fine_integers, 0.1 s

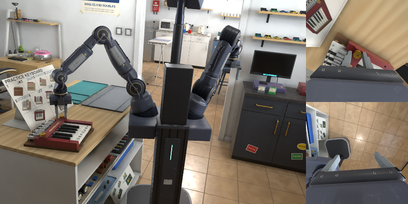R 285 -426 1108, 0 0 -100, 0 -100 0, 110. L -57 603 927, 0 0 -100, 30 -95 0, 32. Base. Camera -1402 216 1544, 93 -8 -35, -5 -100 8
28518,-42574,110835,-31409,1,13,11000,-5712,60336,92653,31049,4756,-24,3233,0,0,0

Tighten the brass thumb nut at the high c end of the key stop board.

28512,-42571,110839,-31411,1,18,11000,-5713,60286,92701,29125,11743,-27,3233,-18,2,-1
